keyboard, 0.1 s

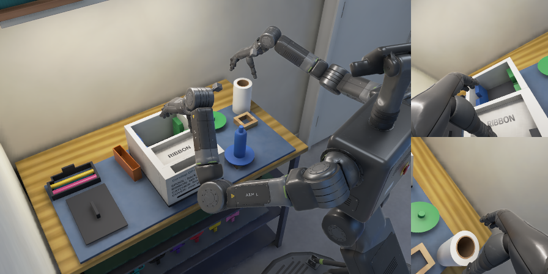R 154 998 1487, 0 100 0, -83 0 56, 96, tips 15 -12 123, 21 106 124, 4 106 125, -13 107 122, -28 104 102. L -99 941 1093, -5 99 10, 70 11 -71, 96, tips 15 12 123, 21 -106 124, 4 -106 125, -13 -107 122, -28 -104 102. Base. Camera 1222, -1 68 73, 100 1 0

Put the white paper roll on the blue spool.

R> f3
